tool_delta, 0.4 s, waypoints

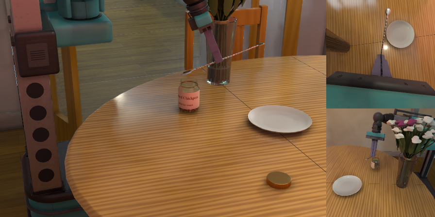R 176 502 1479, 38 93 1, 3 0 -100, 3. Camera 686, 0 42 91, 100 1 0

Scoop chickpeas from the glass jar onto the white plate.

R499498493501524498498
